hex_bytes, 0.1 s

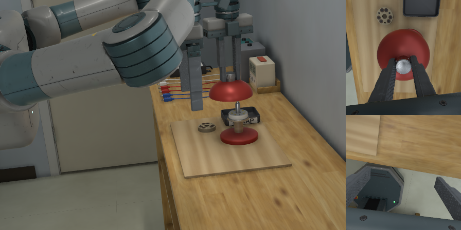R 8 402 1211, 0 100 0, 14 0 -99, 128. L 121 465 1544, -1 100 -1, 97 1 26, 29. Camera 1423, -3 35 94, 100 8 0

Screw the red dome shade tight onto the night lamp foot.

80080080080080080000080C808803800800800FFF
